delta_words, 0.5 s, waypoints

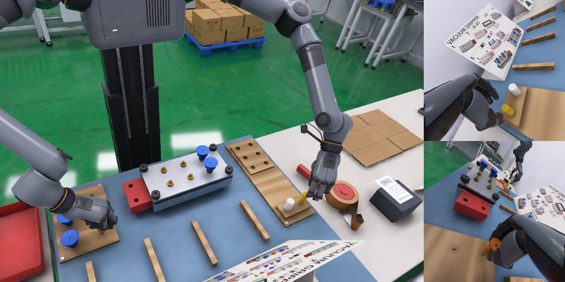R -250 754 438, 0 100 0, 99 0 12, 17, tips 16 32 123, 25 65 125, 6 65 124, -13 40 62. L 386 713 572, 0 100 1, 22 -1 97, 30, tips 17 -24 124, 26 -70 125, 6 -70 124, -13 -40 67. Base. Camera 821, 6 68 73, 100 -9 0

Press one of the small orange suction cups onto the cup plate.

R right 66 up 83 away 46 close 15t507542477i498476490m500477489r500501496 L right 0t500500499i500500500m500500500r500500500 B500500500
